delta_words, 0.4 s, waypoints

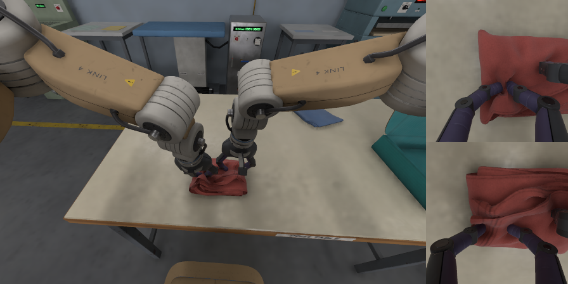R 66 429 302, -4 99 11, -100 -4 5, 31, tips 0 -25 145, 0 23 146. L -41 428 278, 7 96 27, 100 -6 -5, 1, tips 0 20 145, 0 2 144. Base. Camera 455, 0 71 70, 100 0 0

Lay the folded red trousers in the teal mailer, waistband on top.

R down 2 near 1 tipaway 0 open 30t500488501i500514500 L left 1 down 2 tipaway 0 close 1t500470485i500534471 B500501500
